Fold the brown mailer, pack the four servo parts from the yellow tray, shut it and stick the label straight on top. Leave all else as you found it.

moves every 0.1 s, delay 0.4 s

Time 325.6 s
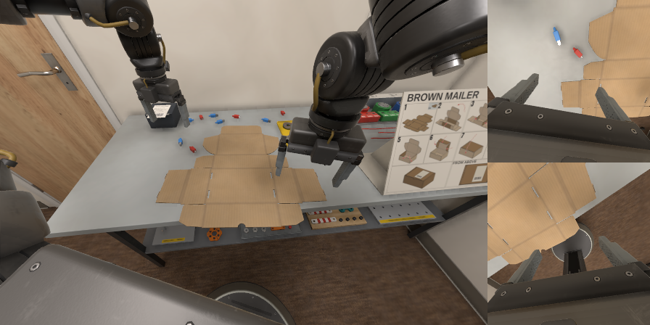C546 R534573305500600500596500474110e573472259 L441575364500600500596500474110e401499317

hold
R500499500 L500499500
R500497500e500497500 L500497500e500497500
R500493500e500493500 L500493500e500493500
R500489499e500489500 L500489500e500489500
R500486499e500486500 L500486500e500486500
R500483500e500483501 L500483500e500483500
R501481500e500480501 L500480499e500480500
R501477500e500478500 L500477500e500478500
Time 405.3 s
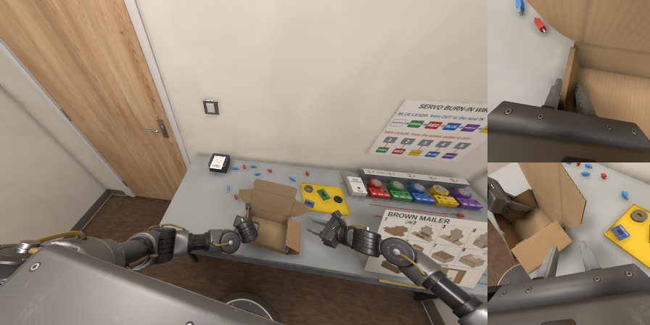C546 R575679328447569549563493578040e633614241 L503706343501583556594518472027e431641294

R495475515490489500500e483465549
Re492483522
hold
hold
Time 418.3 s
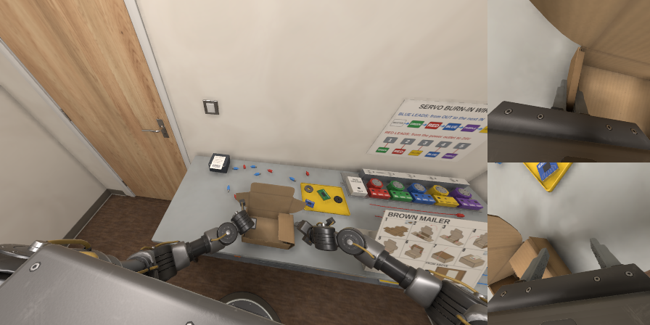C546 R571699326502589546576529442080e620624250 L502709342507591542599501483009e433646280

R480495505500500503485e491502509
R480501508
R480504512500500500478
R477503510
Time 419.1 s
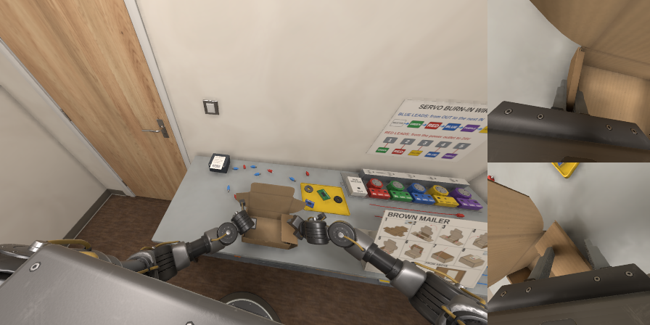C546 R558696331495588547574535443058e612627256 L502709342507591542599500483009e433646279

R497502501499493491500
R497506501499492488500e492496515
R497510502500490486500
R498512502500490488500
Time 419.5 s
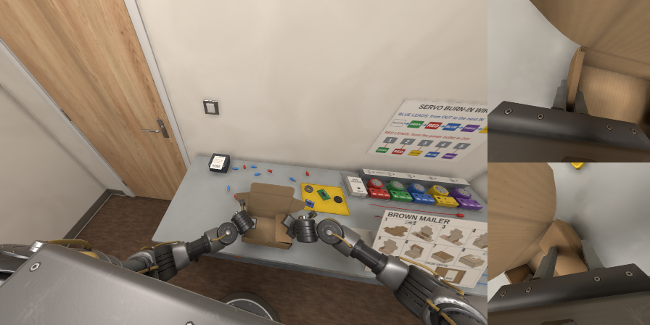C546 R553696332500589546580528447047e608628260 L502709342507591542599500483009e433646280

R499512502499491491493
R502512501499492491500
R504511501500492490490
R505511500500491488490
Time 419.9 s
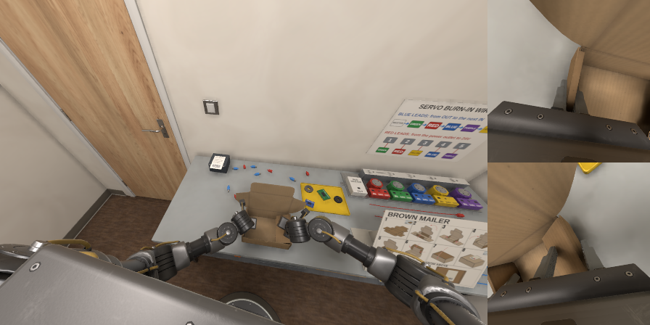C546 R552699333508588546589514456047e605626264 L502709342507591542599500483009e433646280

R506511501499490486489
R507510501499488485500
R507511501500488486500
R507506502501492490500
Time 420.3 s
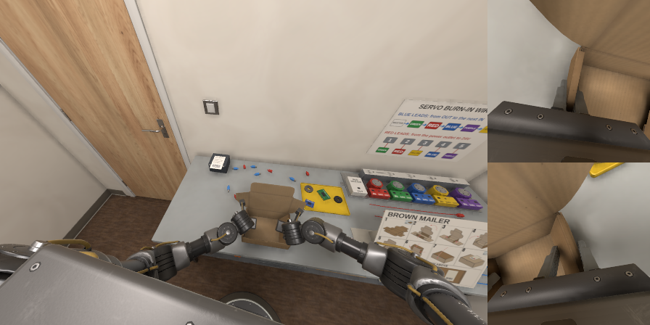C546 R553703333515587547595501468034e602625269 L502709342507591542599501483009e433646280

R507502500501497495500
R504500499501500498500
hold
hold
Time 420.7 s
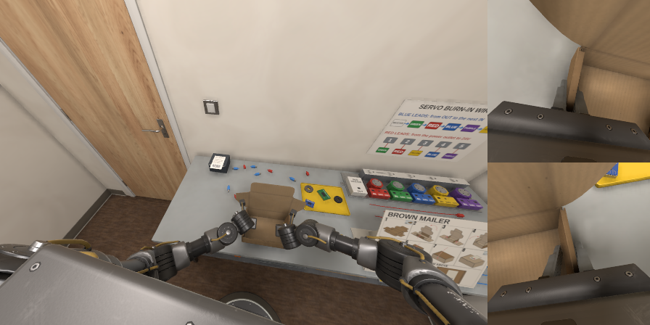C546 R556707333525583550597481484026e599622274 L503709342507591542599500483009e434646279

R501500501500500500494
hold
R501500500
hold
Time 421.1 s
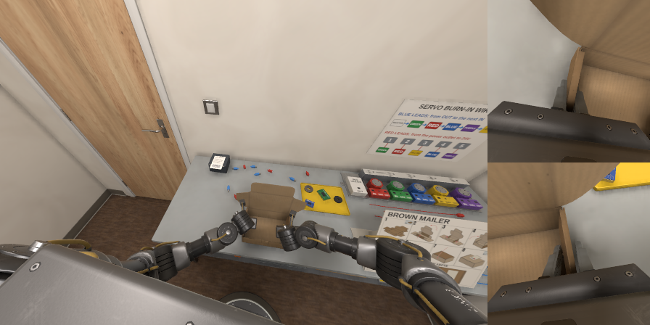C546 R557707333526582551597479484026e599621275 L503709342507591542599500483009e434646279

R501501500
R502506500
R502511500
R502515499e493500504
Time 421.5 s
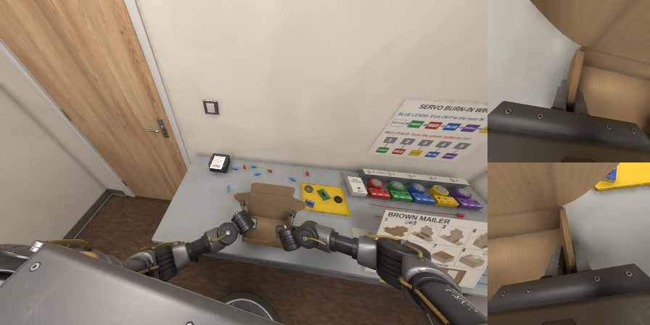C546 R557707333525582551597480485021e600621275 L503709342507591542599500483009e434646279

R503518499
hold
hold
R503514500
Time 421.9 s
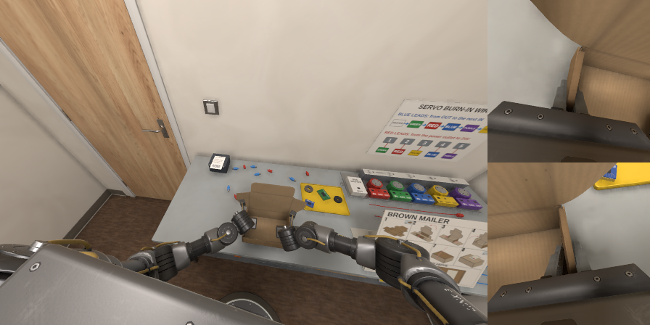C546 R557709334526582551597480484022e599622275 L503709343507591542599500484009e434647280

hold
hold
R500501501499499506522
R497487502495499513500 L499501502500501501531
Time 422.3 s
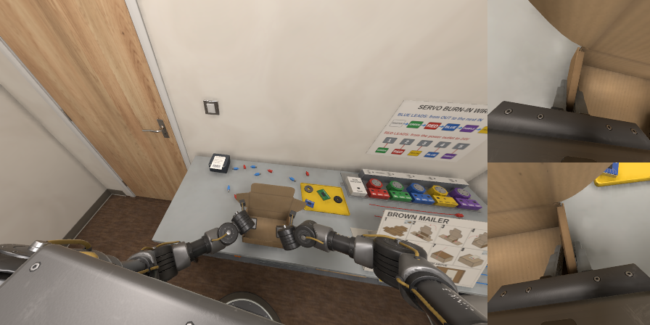C546 R557710334525583549597480484023e598622276 L503709343507591542599500484009e434647280

R496469504495500516500e524491494 L499501502
R496459503496500514500
R498471501
R499488500
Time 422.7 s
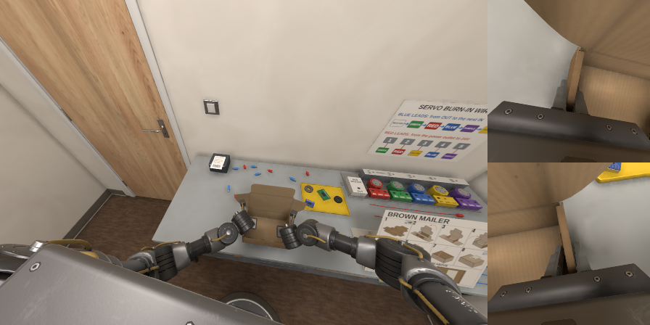C546 R557708333518587545598488485034e602621273 L502709342507591542599500483013e434646279

R499498500500500501500
hold
R500501500
hold
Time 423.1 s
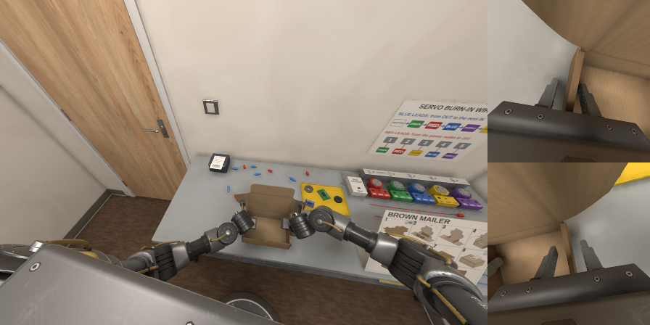C546 R556697334507590542599499485045e607619272 L502709342506591542599501483040e433646280

hold
L500500500
hold
R499498498501500499500 L500498498500500499500
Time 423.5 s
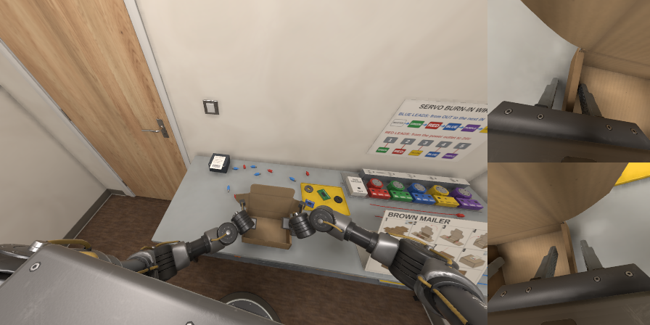C546 R555697333506591542599500485045e607619272 L502709342506591542599501483040e433646279

R496486486509502496500 L499483486501499494500
R493472472517505493500 L497466474502500490500
R492467464516507491500 L492453469501502490500
R494470465510508491500 L485449471499504493500
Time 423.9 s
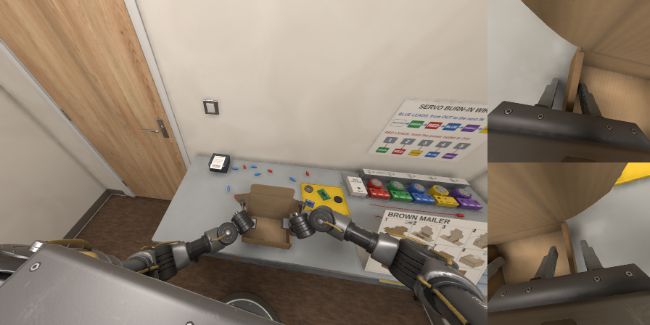C546 R556697333506591542599500485045e607619272 L502709342507591542599501483040e434646280

R499479469502508493500 L475453475497506499500
R506487473495507495500 L467463478497506505500
R510493475489506497500 L467475479497505510500
R511495476487505500500 L470485480498503512500
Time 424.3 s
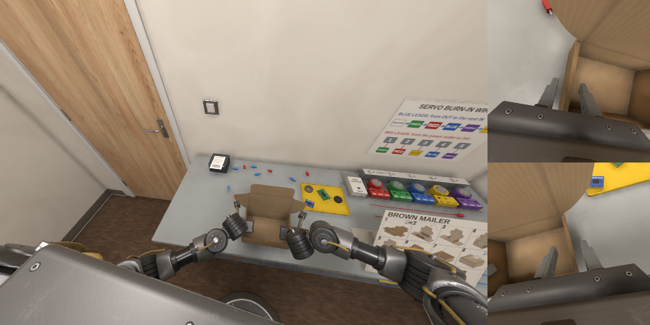C546 R553685321520579557597493476045e609625264 L499692331519589542597488480040e422648270

R511497476487503504500 L480494487498501508500
R509498478490500508500
R507497479494497511500 L499501499
R506495480498496512500 L501500499500500501500
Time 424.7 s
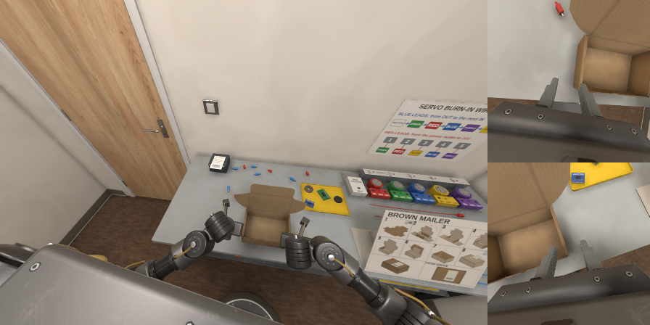C546 R555681311527585545594486470045e595643237 L486680322512592537596498474040e412646266

R505497485500497508500
R502499494500499503500
L499500501
R501500502
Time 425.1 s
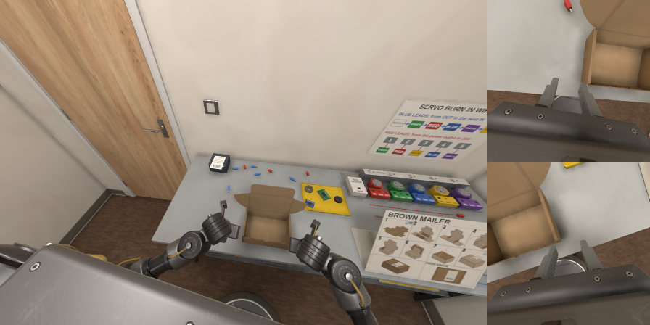C546 R558680302512593536596498474045e576650214 L484680321510593536596500474040e411646267

hold
hold
hold
hold
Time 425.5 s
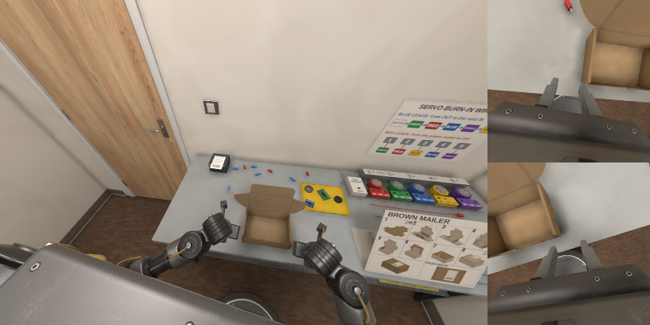C546 R559679300509593536597500474045e572650210 L484680321509593536596501474040e411646267

R500499500 L500500499
hold
R500500499
hold
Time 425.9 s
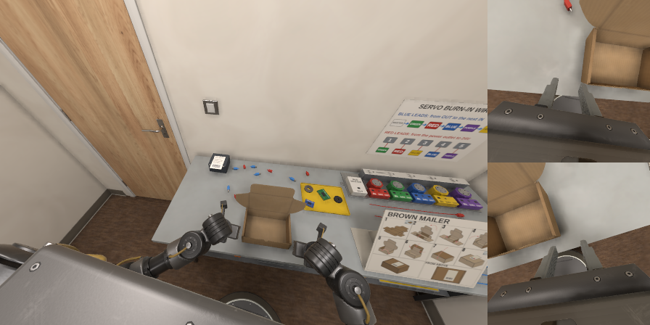C546 R559679300509593536597500474045e572650211 L484679321509593536596501474040e411646267

hold
B502500505
B509500518
B518501537
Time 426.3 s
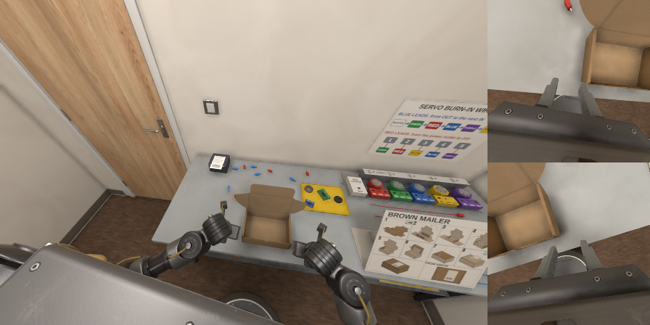C546 R559679300509593536597500474045e572650210 L484679320509593536596501474040e411646267

R499501503 L499501503 B526501552
B530502560
B530502559
L499500499 B526501552
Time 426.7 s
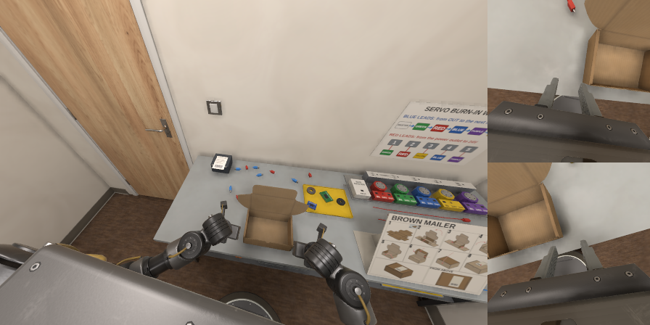C546 R559679301509593536597500474045e572650212 L484679321509593537597501474040e411646269

B519501536
L500498497 B509500518
R501499497
L502499498
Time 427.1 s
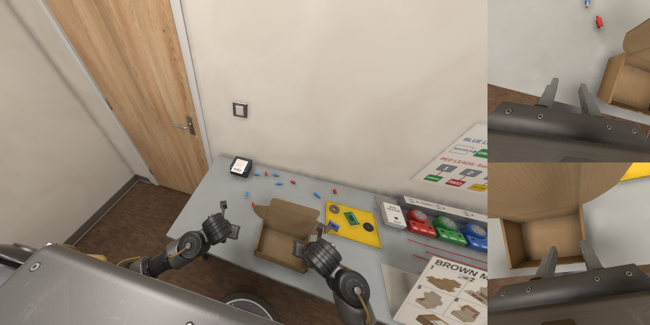C546 R558680300509593536597500474045e571650206 L484680320509593536596501474040e411646266

hold
hold
R500500501
hold
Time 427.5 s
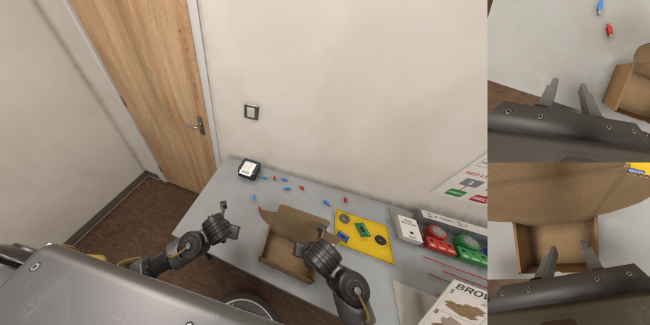C546 R559679300509593536597500474045e572650211 L484679320509593536596500474040e411646267

hold
hold
R526501492498498495531
R552503485496496490500
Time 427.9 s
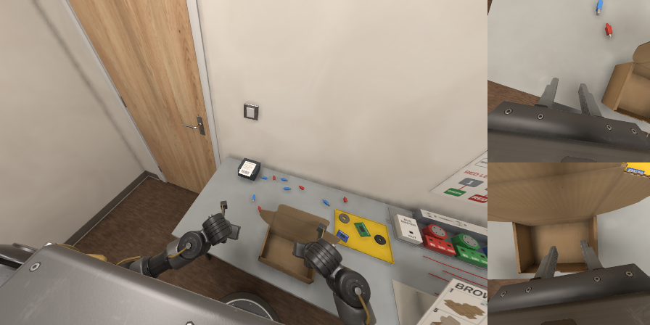C546 R559679300509593536597500474045e572650210 L484680320509593536596501474040e411646267

R566505480495496489500
R566505480495496490500
R566505482494495490500
R567506484494495491500
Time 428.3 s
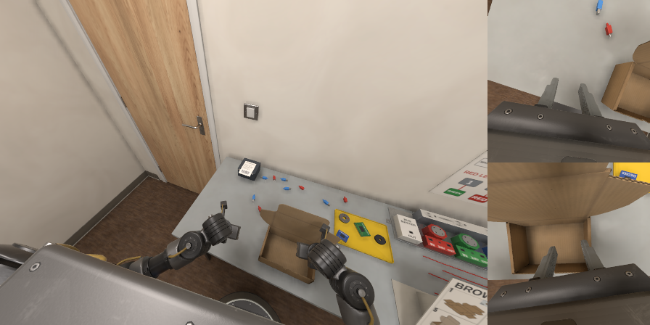C546 R566679298513593535597495476054e573650209 L484679320509593536596500474040e411646267

R567507490494495493500
R565508496495495495500
R561507509495495497500
R554506523495495499500
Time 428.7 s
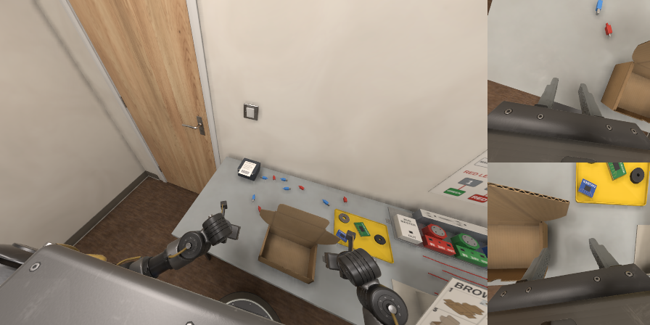C546 R596682289525593528597479485076e573649201 L484679320509593536596501474040e411646267

R544505540496496501500
R536505550497496503500
R531504553497496506500
R529505551498496508500
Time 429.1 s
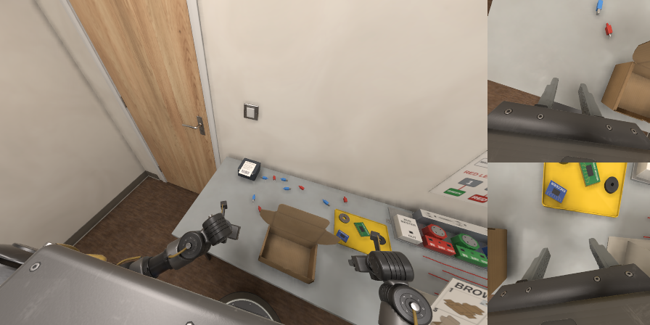C546 R621685292526594523597475494076e571651215 L484679320509593536596501474040e411646268

R531508546499497509500
R534512540500498510500
R536513535500498511500
R533512531501498511500
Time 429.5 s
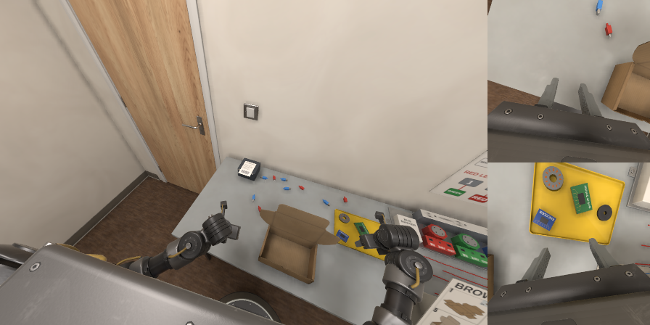C546 R633688310519596521598481500076e580648232 L484679320509593536596501474040e411646267

R521507519501499507500
hold
hold
R498498500
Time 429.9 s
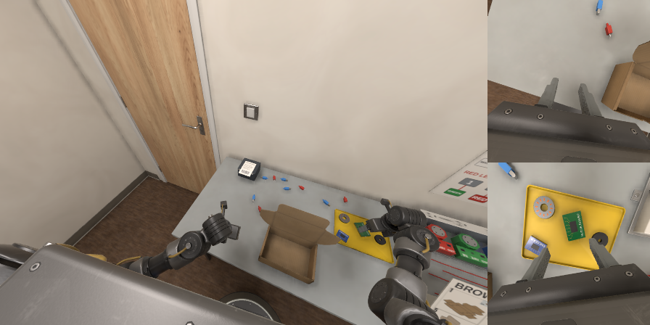C546 R647693325504598520600496503076e595637253 L484679320509593536596501474040e411646267

hold
hold
R501501502
R501501502
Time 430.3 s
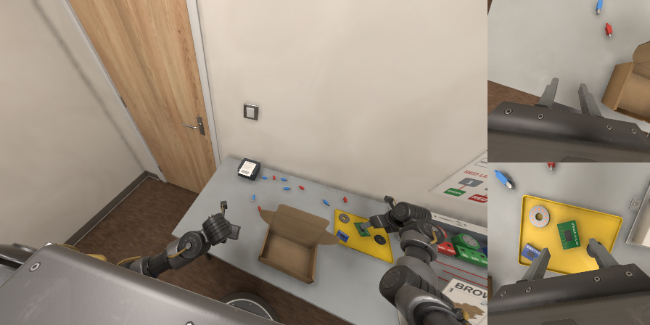C546 R651694328499598521600500504076e602631259 L484679320509593536596501474040e411646267

hold
hold
hold
hold
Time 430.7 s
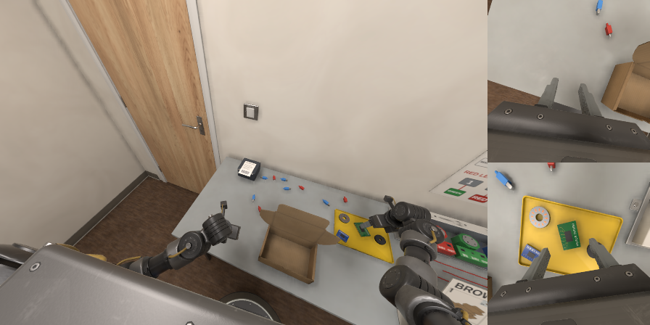C546 R651694329499598521600500504076e602630259 L484679320509593536596501474040e411646267

R499524507500499501492
R499544512
R501543508
R502528503
R501515500
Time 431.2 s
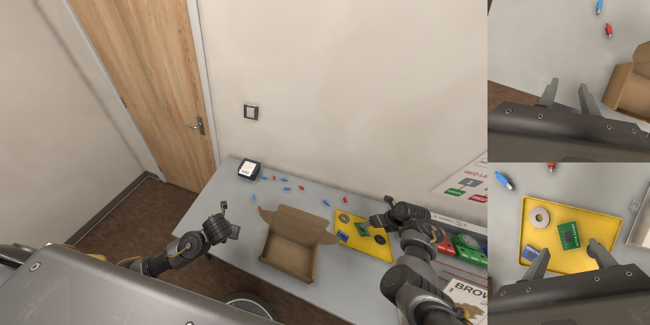C546 R651694329499598521600500504076e603630260 L484679320509593536596501474040e411646267

R499505500
R499501499
R500500500
hold
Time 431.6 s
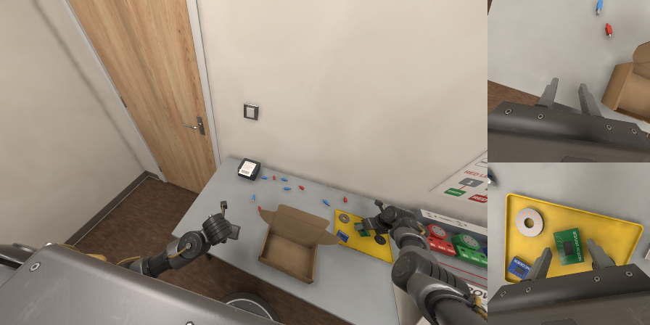C546 R651710332498598521600501505068e610621266 L484679320509593536596501474040e411646267

R500500501500500500472
R500500500
hold
hold
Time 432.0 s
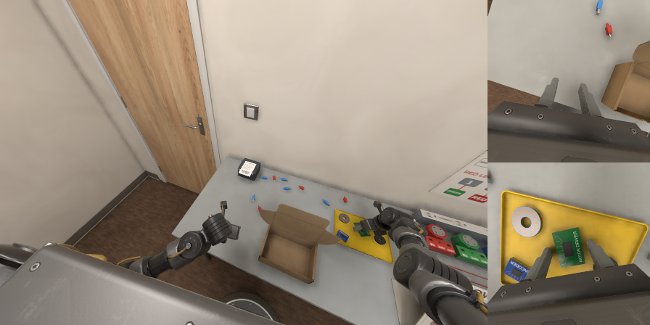C546 R651711332498598521600501505068e610621267 L484679320509593536596501474040e411646267

hold
hold
hold
hold
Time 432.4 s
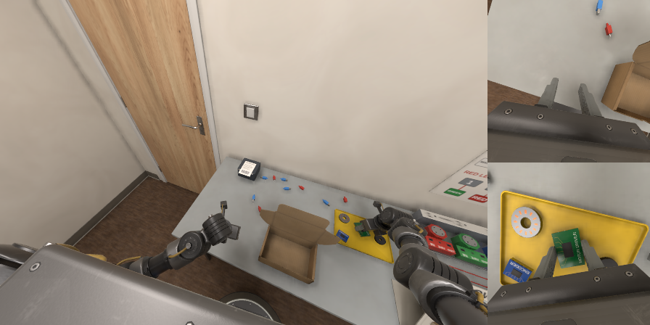C546 R651711332498598521600501505048e610621267 L484679320509593536596501474040e411646267

R500499499500500500490
hold
hold
hold
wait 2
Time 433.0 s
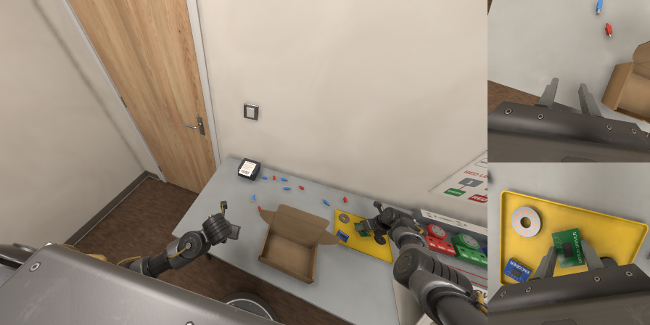C546 R651711332498598521600501505048e610622266 L484679320509593536596501474040e411646267

R502485501496499494500e488512494
R504471502492497488500
R500463501491497486500
R496465496492499486500
R489470490494500488500
R483477485496502489500
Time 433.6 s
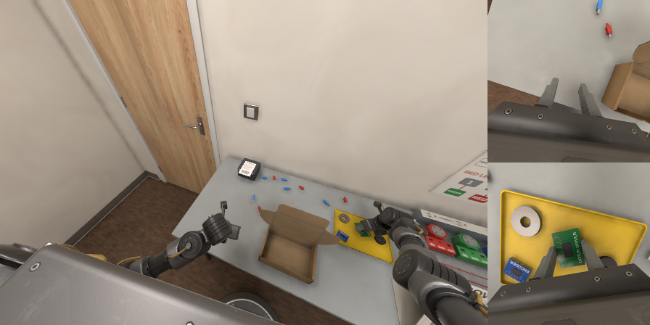C546 R651709332501598519600498505048e608623265 L484679320509593536596501474040e411646267

R474484478499504491500
R468491472501507493500
R466496465503509495500
R468497460505510496500
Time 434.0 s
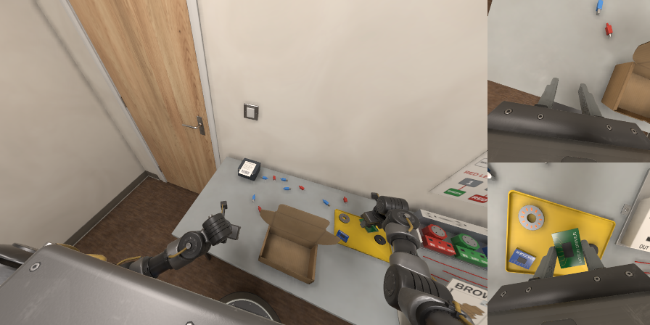C546 R649694330521597508597478509048e602633255 L484680320509593536596501474040e411646267

R472497455507511498500
R476497451508512500500
R478497448509512502500
R477496449509511504500
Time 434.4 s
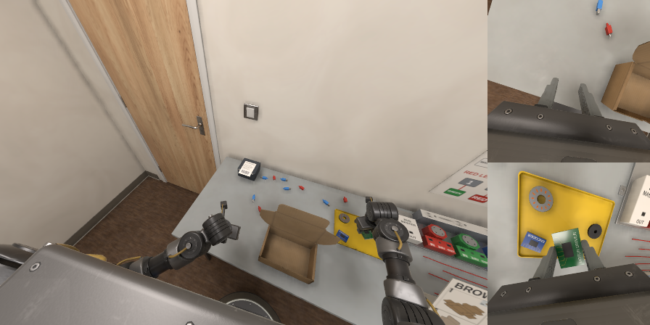C546 R636690318531595507595469498048e596642236 L484680320509593536596501474040e411646267

R473496453508510505500
R468496460508509505500
R459497477507506506500
R452497496505503507500
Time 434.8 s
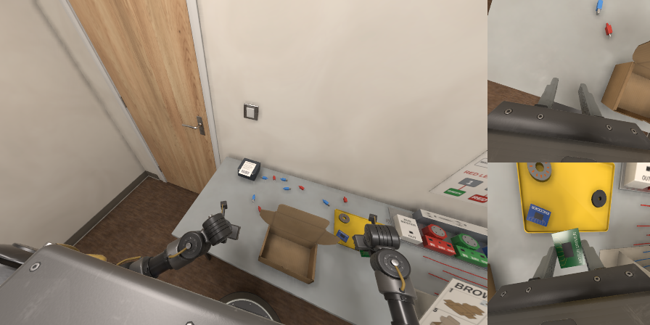C546 R626689298532594514593471479048e588647213 L484680320509593536596501474040e411646267

R447498509503500508500
R445498513501496508500
R443497516500493508500
R442496518498491508500
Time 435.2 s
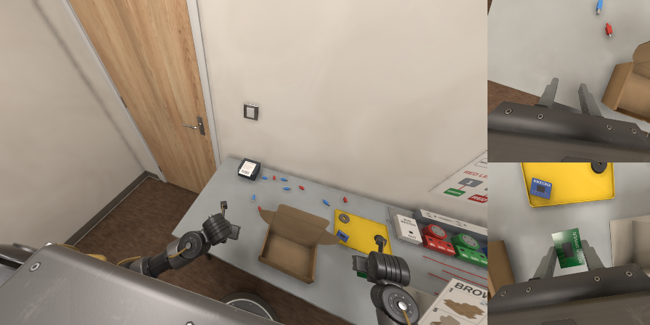C546 R611687286527594521592481467048e579648199 L484680320509593536596501474040e411646268

R441496520497490509500
R443499521496489508500
R448511522498492505500
R457527522499497502500
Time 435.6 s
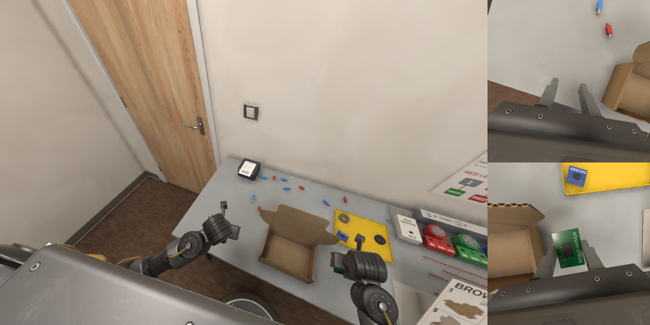C546 R588686291515596524596492472048e573649203 L484680320509593536596501474040e411646267

R477546517
R494556512
R502548506
R502531502
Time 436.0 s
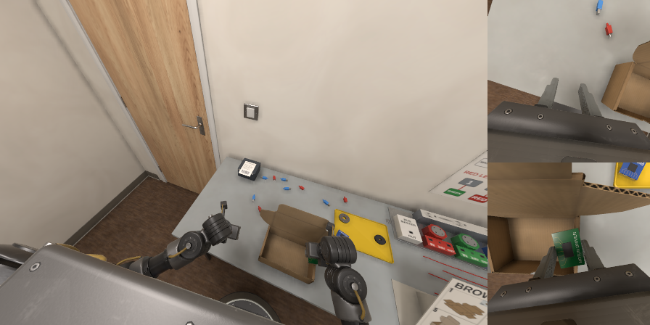C546 R566689300504598521599499484048e569651213 L484680320509593536596500474040e411646267

R501515500
R501507499500500500510
hold
hold
